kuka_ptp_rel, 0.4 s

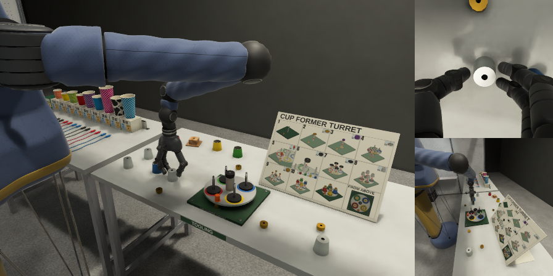R joints 85 37 -113 116 -69 -15 75, 603 -153 45, 1 0 -100, -5 100 0, 46, tips 0 -35 176, 15 33 178, -15 33 178. Torso joints 831. Base. Camera -248 -944 710, 75 53 -40, 57 -82 -2

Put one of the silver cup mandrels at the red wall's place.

GRIP(32.7)
SET_thumb({thumb_x 0.0, thumb_y 6.8, thumb_z -0.1})
SET_index({index_x 0.0, index_y -8.7, index_z -0.2})
SET_middle({middle_x 0.0, middle_y -8.6, middle_z 0.6})
